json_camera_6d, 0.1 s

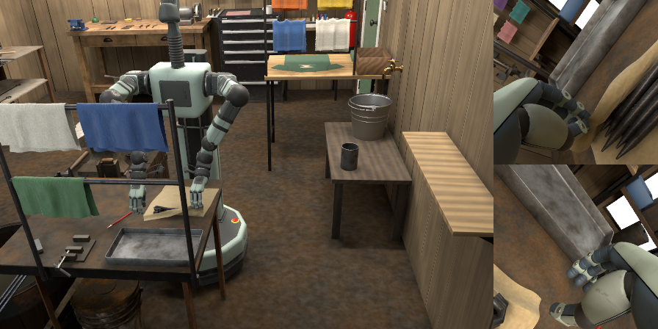R -415 173 1700, 4 87 48, -9 49 -87, 34, tips 12 17 105, 18 63 106, 3 63 105, -11 63 102. L -205 165 1731, 1 97 24, 20 -24 95, 0, tips 13 -40 101, 19 -48 105, 4 -48 104, -11 -45 102. Base. Camera 1724, -4 -88 -47
{"right": {"position": [-0.415, 0.173, 1.700], "rotation": [0.995, 0.009, -0.102, -0.093, 0.485, -0.869], "gripper": 0.034, "thumb": [0.012, 0.017, 0.105], "index": [0.018, 0.063, 0.106], "middle": [0.003, 0.063, 0.105], "ring": [-0.011, 0.063, 0.102]}, "left": {"position": [-0.205, 0.165, 1.731], "rotation": [-0.981, -0.039, 0.191, 0.195, -0.238, 0.952], "gripper": 0.000, "thumb": [0.013, -0.040, 0.101], "index": [0.019, -0.048, 0.105], "middle": [0.004, -0.048, 0.104], "ring": [-0.011, -0.045, 0.102]}, "base": [0.000, 0.000, 0.000]}

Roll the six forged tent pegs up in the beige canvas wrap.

{"right": {"position": [-0.416, 0.172, 1.701], "rotation": [0.995, 0.008, -0.102, -0.094, 0.486, -0.869], "gripper": 0.034, "thumb": [0.012, 0.016, 0.105], "index": [0.018, 0.063, 0.106], "middle": [0.003, 0.063, 0.106], "ring": [-0.011, 0.063, 0.102]}, "left": {"position": [-0.205, 0.165, 1.730], "rotation": [-0.981, -0.039, 0.191, 0.195, -0.238, 0.951], "gripper": 0.000, "thumb": [0.016, -0.056, 0.093], "index": [0.017, -0.036, 0.099], "middle": [0.004, -0.043, 0.102], "ring": [-0.011, -0.045, 0.102]}, "base": [0.000, 0.000, 0.000]}
